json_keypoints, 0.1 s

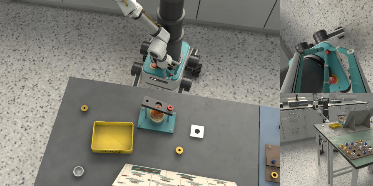R 125 70 422, -18 29 -94, 49 -80 -35, 20, tips 0 -16 199, 14 8 199, -14 9 200. Base. Camera 1163 254 2065, -46 -17 -87, -33 94 -1
{"arm": {"points": [147.6, 34.5, 534.2, 115.5, 85.7, 428.6, 135.4, 53.4, 414.6], "thumb": [0.0, -16.4, 199.5], "index": [14.4, 8.3, 199.3], "middle": [-14.4, 8.5, 199.6]}, "base": [0.0, 0.0, 0.000]}

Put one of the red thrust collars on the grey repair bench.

{"arm": {"points": [147.6, 34.3, 531.7, 115.5, 85.4, 426.0, 135.5, 53.0, 412.1], "thumb": [0.0, -16.7, 199.5], "index": [15.1, 8.3, 200.0], "middle": [-14.2, 8.1, 199.7]}, "base": [0.0, -0.1, 0.000]}
